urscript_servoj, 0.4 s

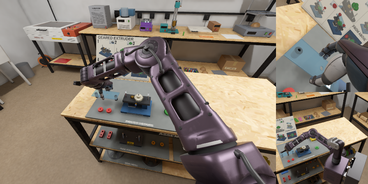R joints 110 9 -128 78 79 -68 106, 612 -50 79, 0 0 -100, 83 -55 0, 53, tips 13 6 105, 20 71 105, 6 71 105, -9 34 50, -18 34 45. Torso joints 604. Base. Head -24 42. Camera 128 -35 492, 68 -30 -67, -40 -92 0
servoj([1.9169, 0.1577, -2.2296, 1.3631, 1.3785, -1.1901, 1.8490])
rq_move(89)
set_thumb([0.013, 0.006, 0.105])
set_index([0.020, 0.071, 0.105])
set_middle([0.006, 0.071, 0.105])
set_ring([-0.009, 0.034, 0.050])
set_little([-0.018, 0.034, 0.045])
set_torso([0.604])
set_base([0.000, 0.000, 0.0000])
set_head([-0.4133, 0.7285])

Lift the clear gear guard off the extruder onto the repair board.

servoj([1.8329, 0.1621, -2.2171, 1.3552, 1.2926, -1.1836, 1.8971])
rq_move(136)
set_thumb([0.013, 0.013, 0.105])
set_index([0.020, 0.068, 0.105])
set_middle([0.006, 0.069, 0.105])
set_ring([-0.009, 0.035, 0.050])
set_torso([0.605])
set_base([0.000, 0.000, -0.0004])
set_head([-0.4105, 0.7298])
